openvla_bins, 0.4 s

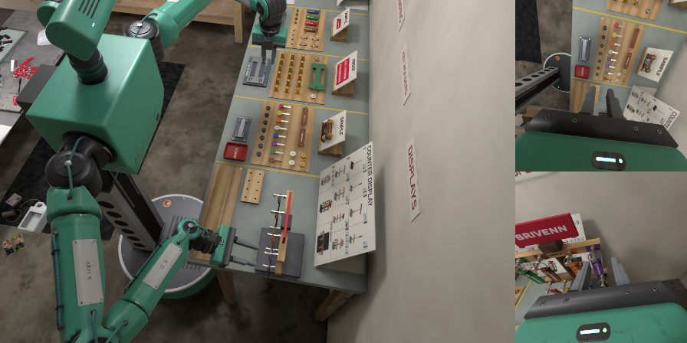R -13 248 1028, 91 33 25, -17 84 -51, 40. L 39 -396 1225, -2 52 85, 99 15 -8, 21. Base. Camera 1299, 1 -52 -85

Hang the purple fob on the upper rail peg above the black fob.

96 171 102 128 128 128 92 127 128 127 128 128 128 48 128 128 128
